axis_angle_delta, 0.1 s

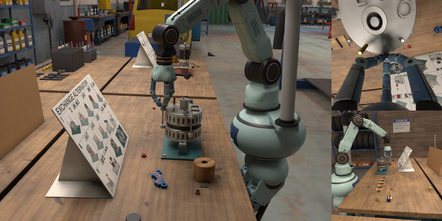R 413 272 171, 1 1 -100, 67 74 1, 8, tips 0 -12 146, 11 6 146, -10 5 147. Base. Camera 358 1418 536, 4 -95 -32, -100 -5 3

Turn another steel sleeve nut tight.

position: 0.0 0.0 0.1; rotation: 0.02 0.01 -1.00 28.0; gripper: 0.0; thumb: 0.0 1.1 -0.6; index: -1.5 -0.8 -0.9; middle: 1.6 -0.9 -1.0
base: 0.0 0.0 0.0
